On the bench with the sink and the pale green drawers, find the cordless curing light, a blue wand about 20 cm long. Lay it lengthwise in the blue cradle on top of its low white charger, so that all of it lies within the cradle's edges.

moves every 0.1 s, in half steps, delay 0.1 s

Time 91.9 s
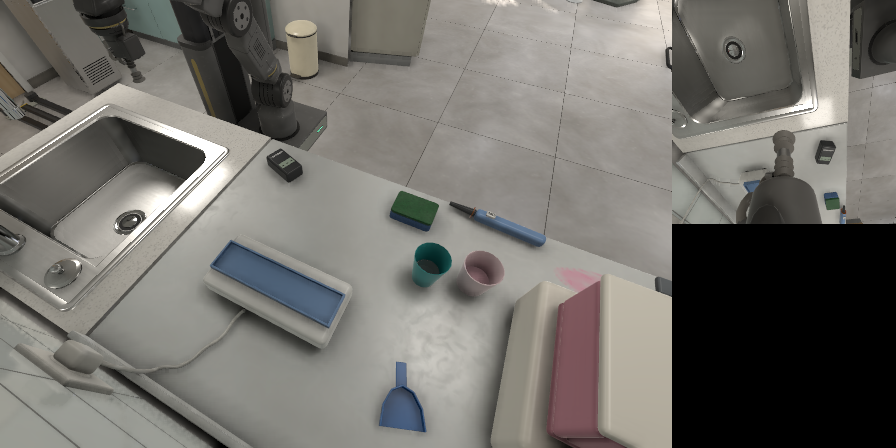C555 R397587405500600500546500589040e431581473

hold
B504500500
B514500500
B527500500
B540500500
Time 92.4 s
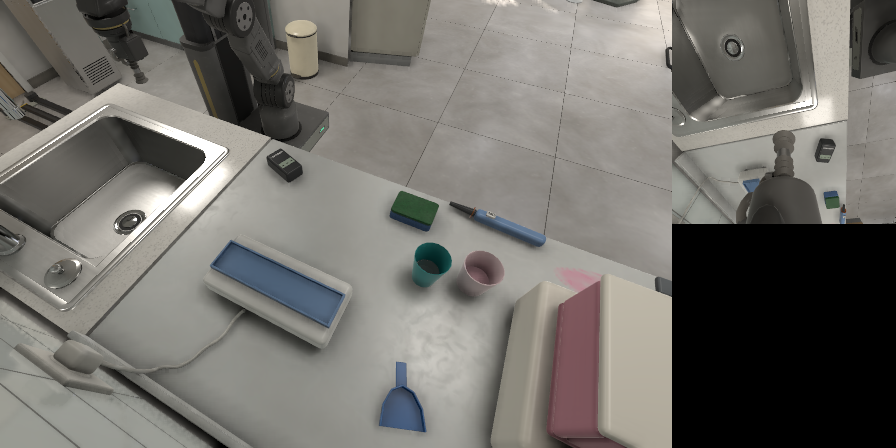C555 R400587403500600500546500589040e433581472

B550499500
B557499500
B560500500
B561500500
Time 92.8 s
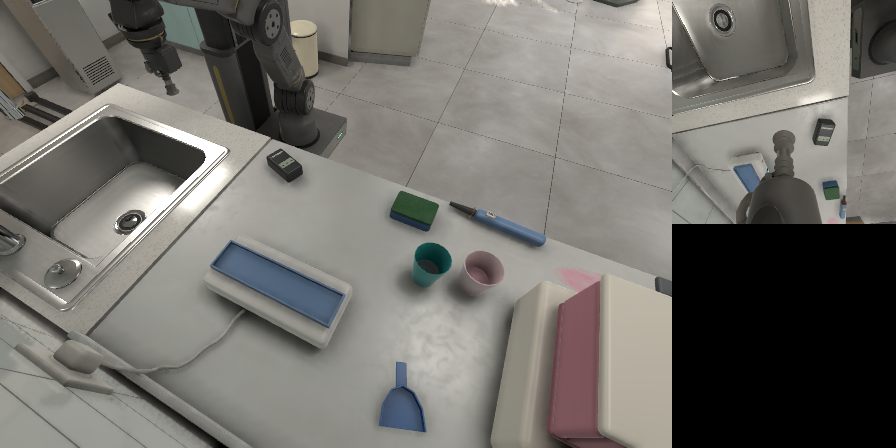C555 R420587393500600500546500589040e451581462

B558500500
B552500500
B544499500
B533499499
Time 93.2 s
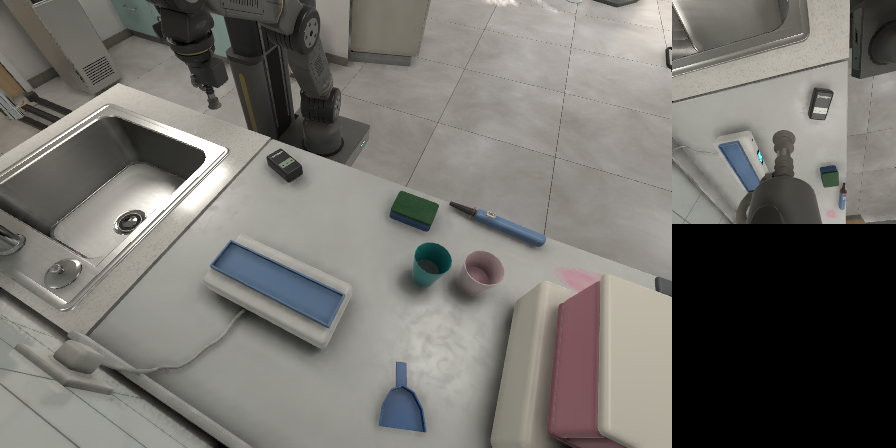C555 R442587381500600500546500589040e474581450

B520500499
hold
hold
hold
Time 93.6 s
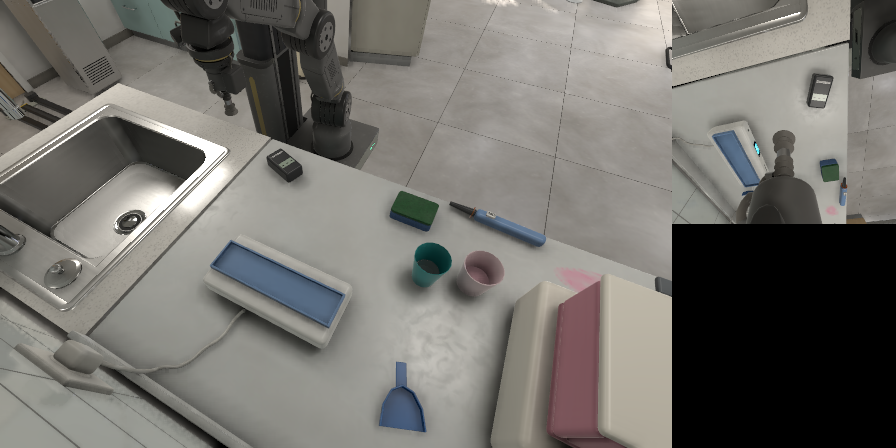C555 R449587378500600500546500589040e483581445

hold
hold
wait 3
Re502490505
hold
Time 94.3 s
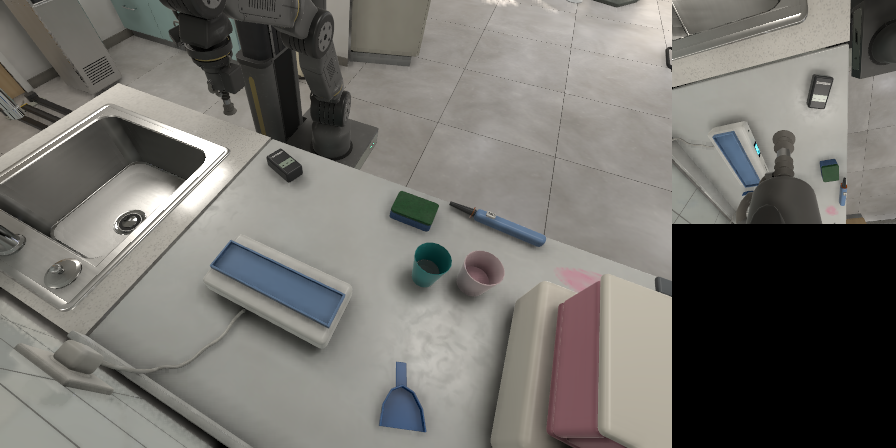C555 R448587378500600500546500589040e482581446

R500502500e506480510
R500502500e507474512
Re506472514
Re505472512
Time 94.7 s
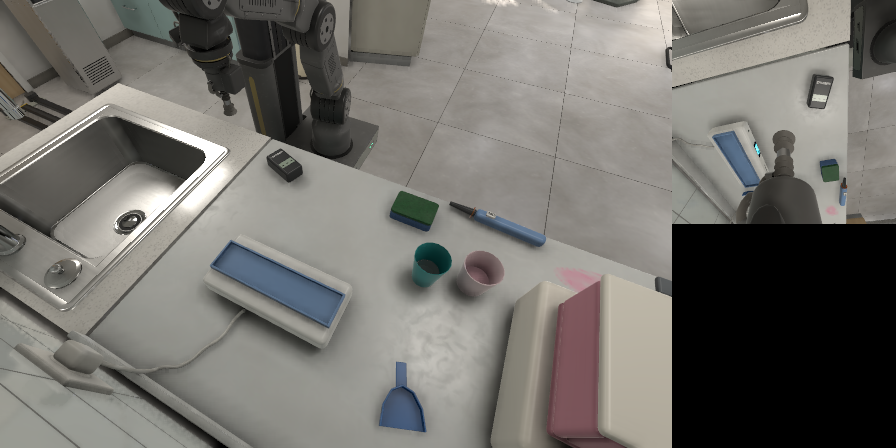C555 R448587378500600500546500589040e483577448

Re506470514
Re506466514
Re506464514
Re506462514
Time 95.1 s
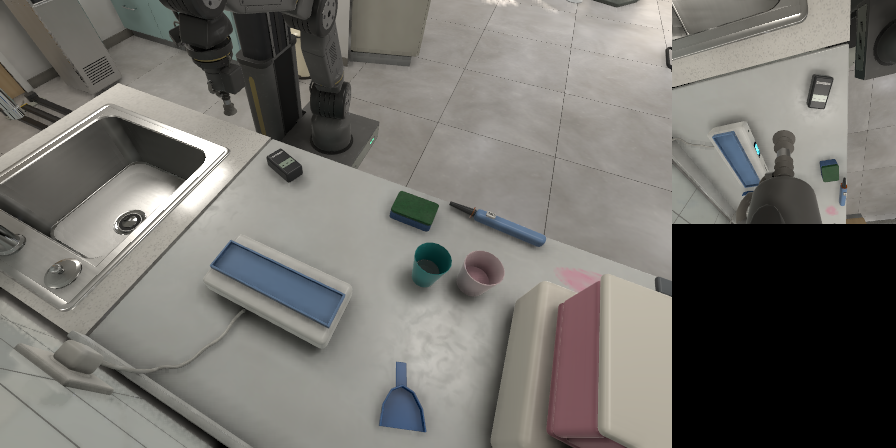C555 R448587378500600500546500589040e485571450

Re505460513
Re505460513
Re505458512
Re505456512
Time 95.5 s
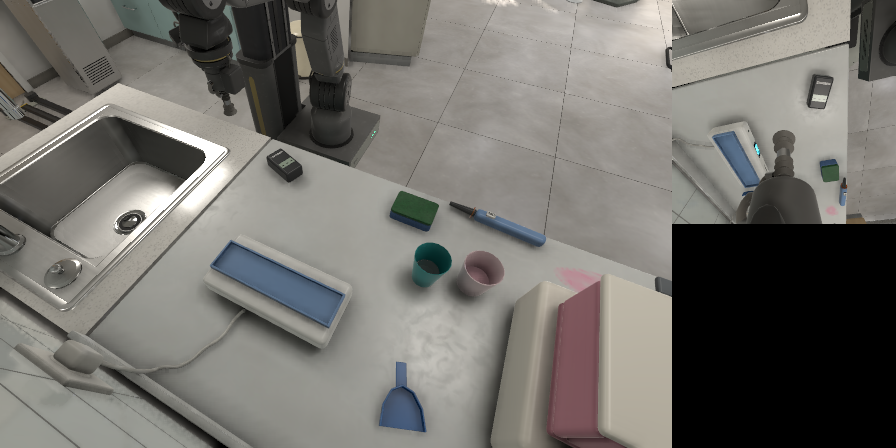C555 R448587378500600500546500589040e486562453

Re504456511
R500502500e503456508
Re503456508
Re504456506
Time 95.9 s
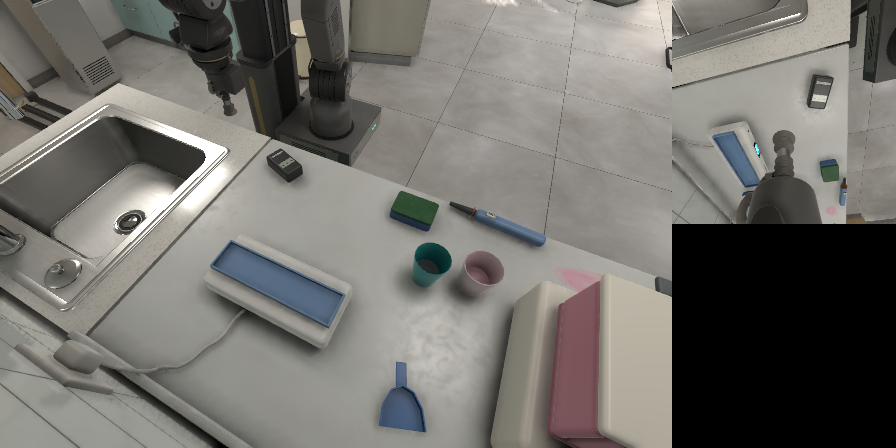C555 R448588378500600500546500589040e487552455

Re502458505
Re501458503
Re501458503
Re502458501
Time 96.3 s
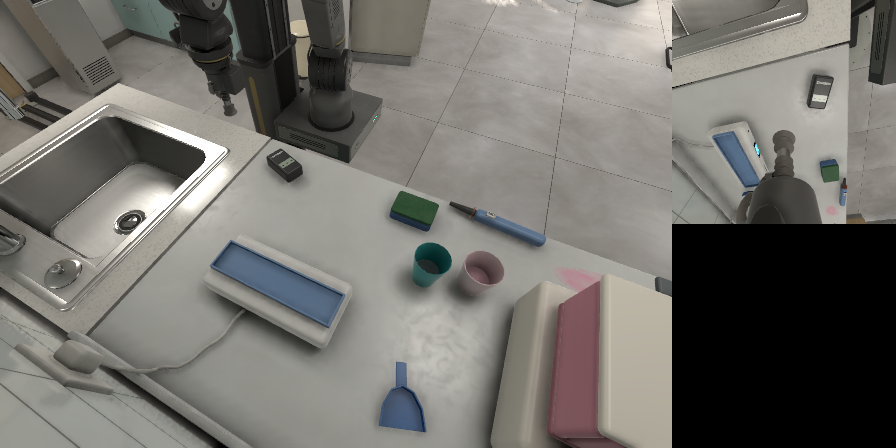C555 R448588378500600500546500589040e487543456

Re500458500
Re500458500
Re501460498
Re499462497
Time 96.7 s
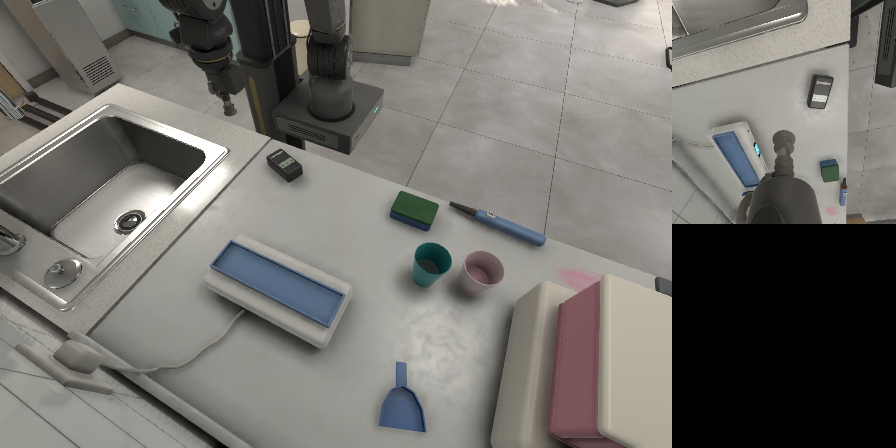C555 R448588378500600500546500589040e487534456

Re499462497
Re500462496
R500498500e498462495
Re498462495
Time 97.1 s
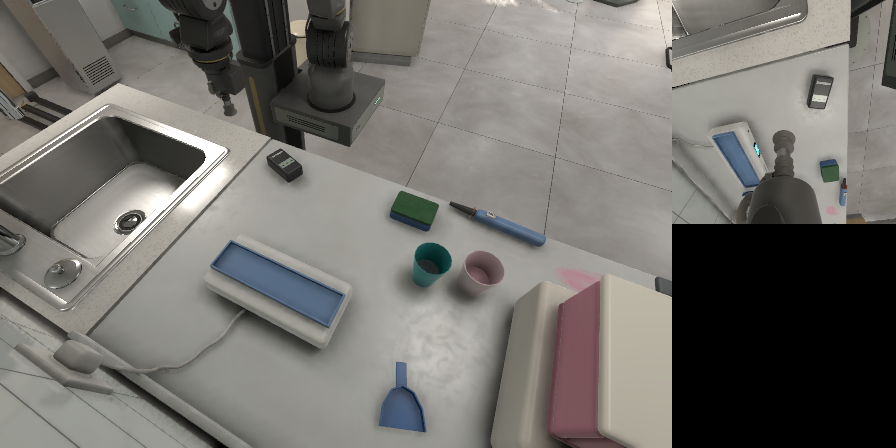C555 R448588378500600500546500589040e487525455

Re499462493
Re499462493
Re497462492
Re498464490
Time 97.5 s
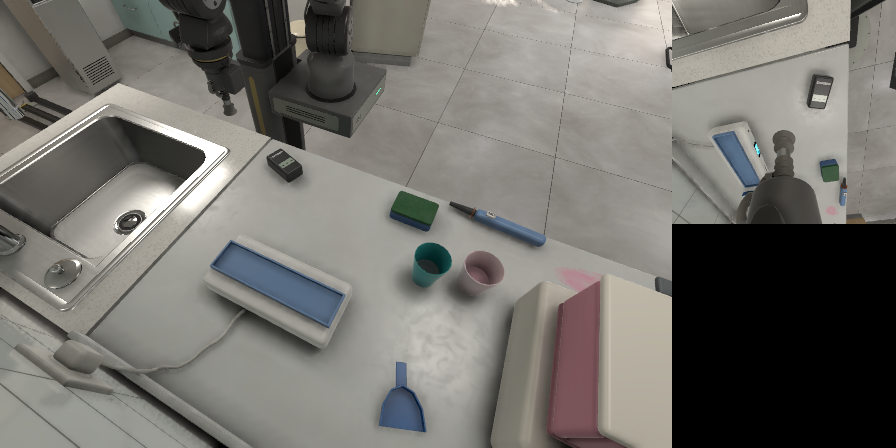C555 R448587378500600500546500589040e487517454

Re497470492
Re498476495
Re498478495
R500498500e498480495
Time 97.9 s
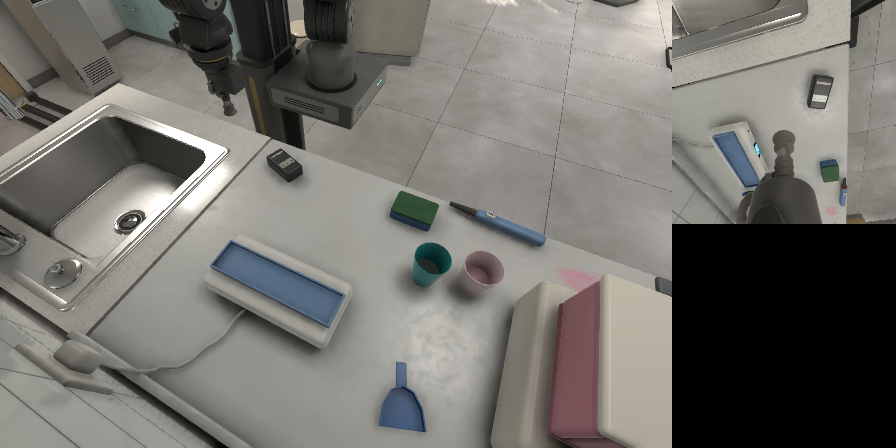C555 R448588378500600500546500589040e486510452

Re500484496
hold
Re499490497
R500498500
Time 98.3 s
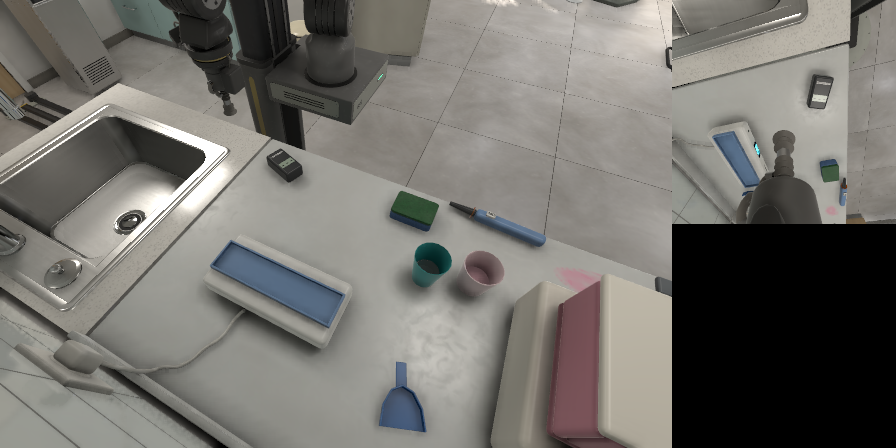C555 R448587378500600500546500589040e486507451

R500498500
hold
hold
hold
R512500497500504500500
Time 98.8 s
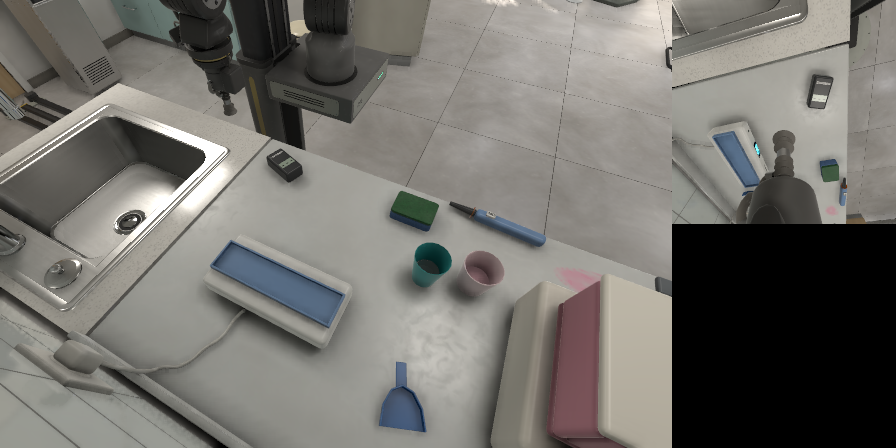C555 R448587378500600500546500589040e486506450

R529504494500508500500
R553506488500512500500
R575508483500514500500
R590512480500516500500
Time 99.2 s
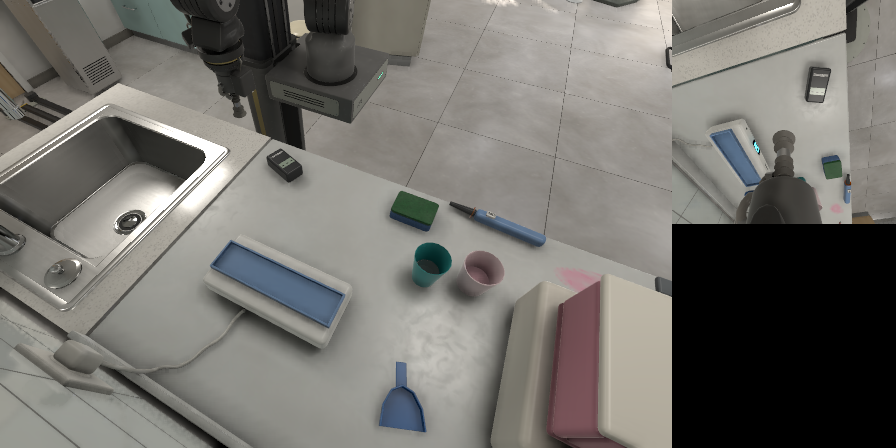C555 R455588377500600500551500586040e487505451

R599514479500516500500
R602514479500516500500
R603514477500516500500
R601514476500516500500
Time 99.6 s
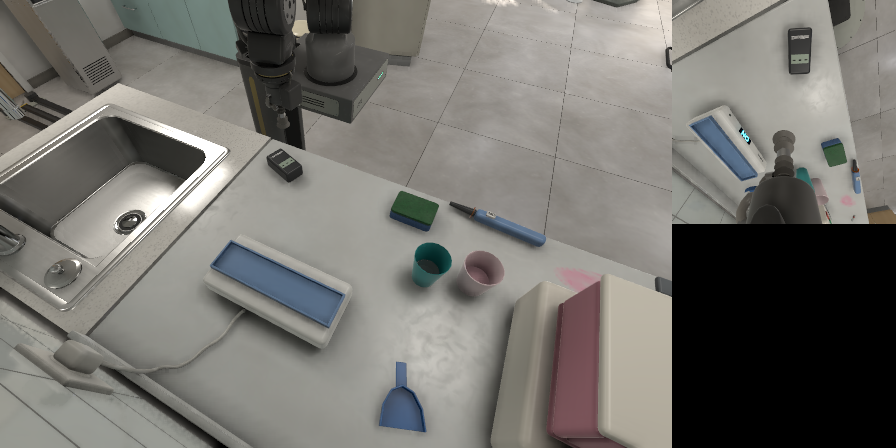C555 R476591372500600500561500579040e493505450

R600512478498516499500
R602512479498516499500
R602512479501516498500
R601514476501516498500
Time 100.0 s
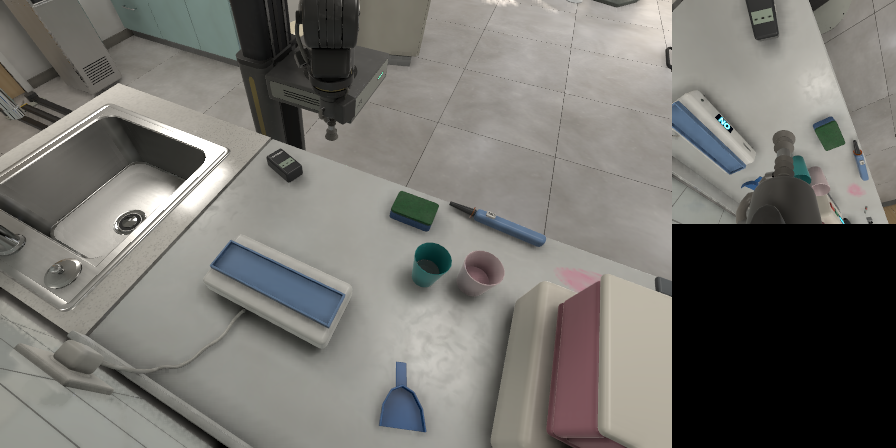C555 R498594367499600500570501571040e499507446

R602514479500516500500
R602514479500516500500
R602512479498516499500
R600512478498516499500
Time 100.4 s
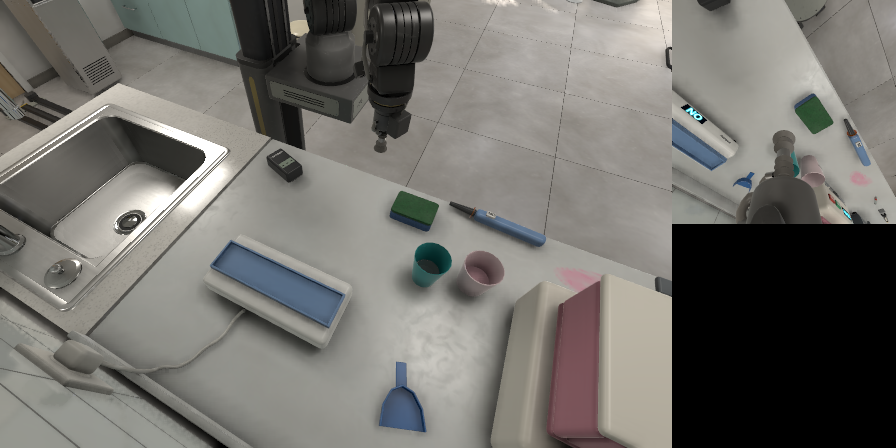C555 R521597362499600501579500562040e507511440

R602514479498516499500
R603514477500516500500
R601514476501516498500
R600514478499516497500
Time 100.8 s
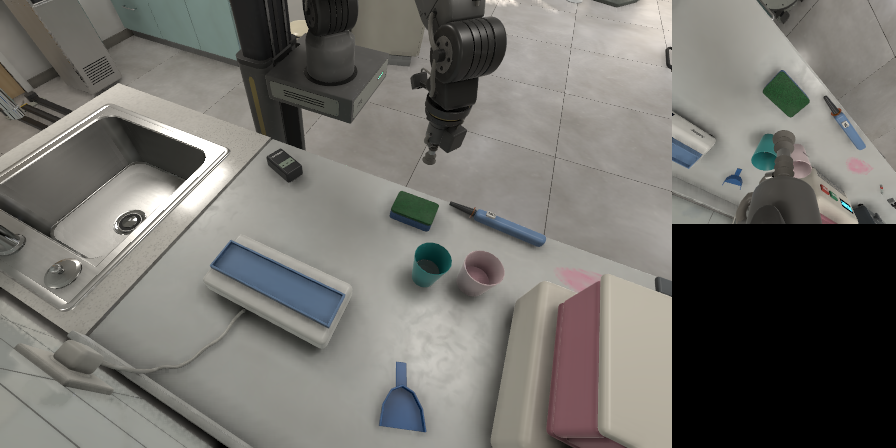C555 R543600357499600500586501551040e517518433

R602514479498516499500
R602516479500516500500
R600522478500516500500
R597530479498516499500
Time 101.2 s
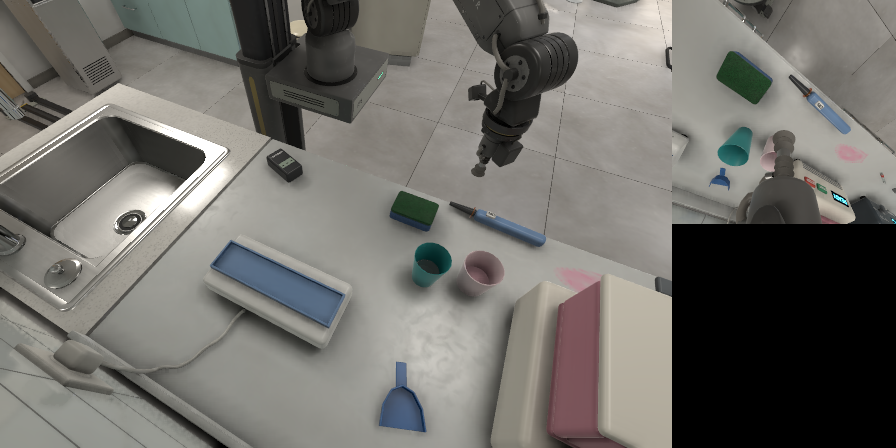C555 R566603352500600501592500540040e528529427

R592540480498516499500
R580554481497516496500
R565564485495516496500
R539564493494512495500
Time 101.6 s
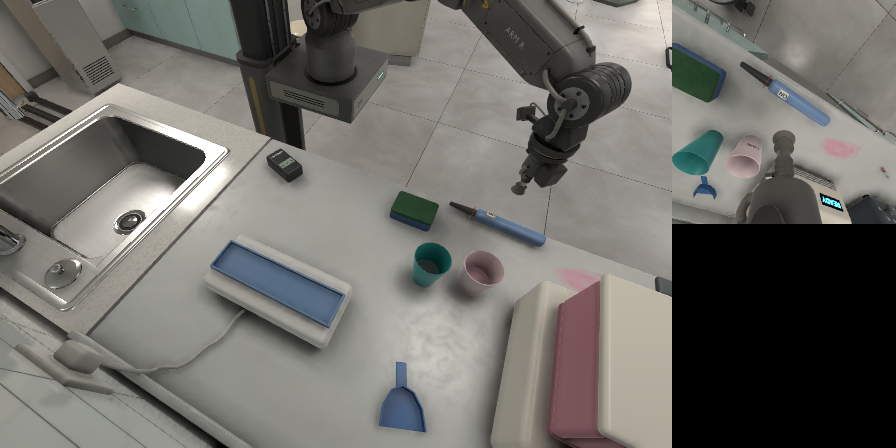C555 R586612347500600500596500528040e540547420

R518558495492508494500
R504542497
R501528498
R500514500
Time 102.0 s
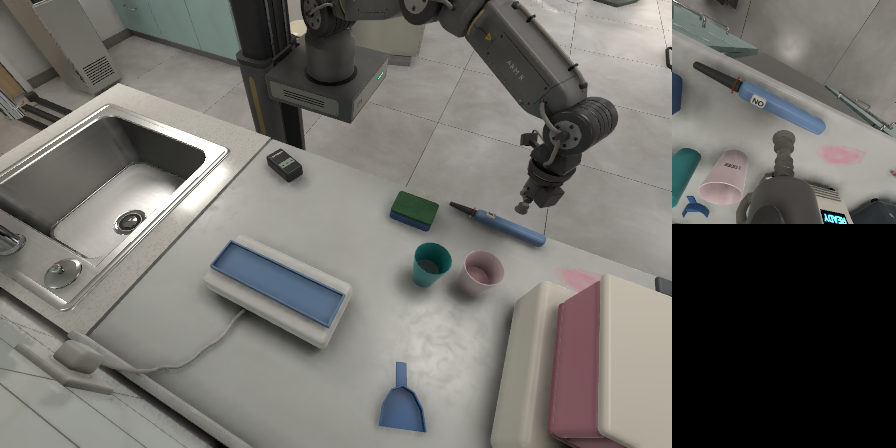C555 R591624346503600495598498522040e543554419

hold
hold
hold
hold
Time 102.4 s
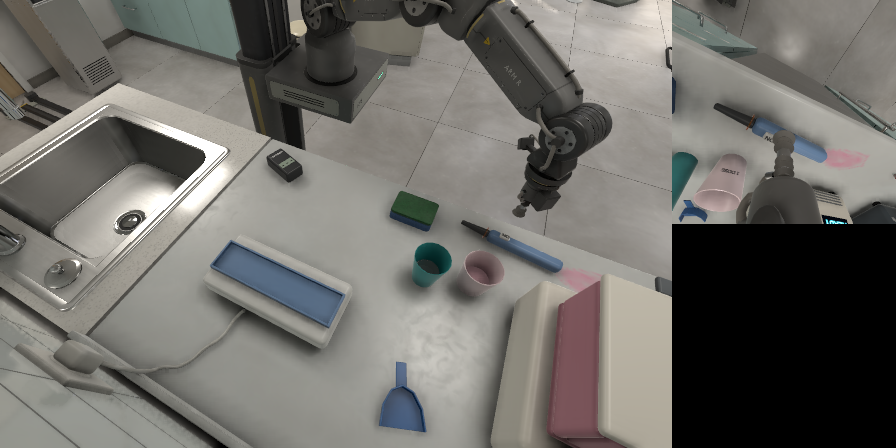C555 R591626346503600495598498522040e543554419

hold
R501500498498500499500
R501500485495500496500
R502500470490500493500
